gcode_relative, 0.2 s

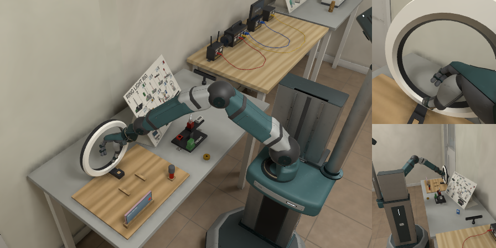R 391 -630 87, 38 -6 -92, 0 -100 6, 44, tips 15 18 124, 21 76 125, 4 76 125. Base. Camera 1026 213 1148, -62 -43 -65, -59 80 3

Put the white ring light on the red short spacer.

G91 G1 X0.1 Y-0.1 Z-22.2 A0.0 B0.0 C0.0 S43.5
